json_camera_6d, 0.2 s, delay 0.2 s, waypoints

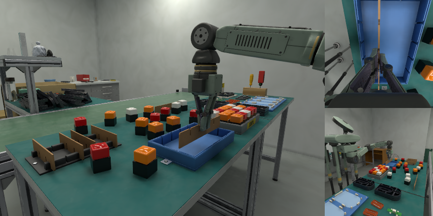R 122 48 554, 0 98 20, -76 -13 63, 2. Base. Camera 241, 0 -98 -21
{"arm": {"position": [0.122, 0.048, 0.554], "rotation": [-0.647, 0.152, -0.747, -0.763, -0.132, 0.633], "gripper": 0.002}, "base": [0.000, 0.000, 0.000]}

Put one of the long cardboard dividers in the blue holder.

{"arm": {"position": [0.120, 0.058, 0.556], "rotation": [-0.645, 0.159, -0.747, -0.764, -0.137, 0.631], "gripper": 0.000}, "base": [0.000, 0.000, 0.000]}
